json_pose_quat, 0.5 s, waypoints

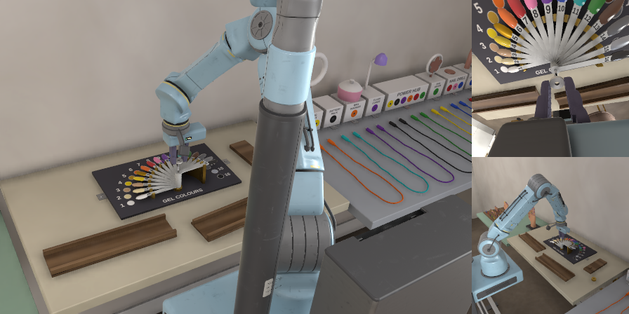R 548 2 912, 0 0 -100, -3 -100 0, 20. Base. Camera -444 513 1679, 68 -48 -56, -53 -84 8
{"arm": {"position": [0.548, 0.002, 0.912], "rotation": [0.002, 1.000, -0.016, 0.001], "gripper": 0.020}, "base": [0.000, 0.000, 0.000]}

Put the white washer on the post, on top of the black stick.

{"arm": {"position": [0.549, 0.002, 0.897], "gripper": 0.000}}
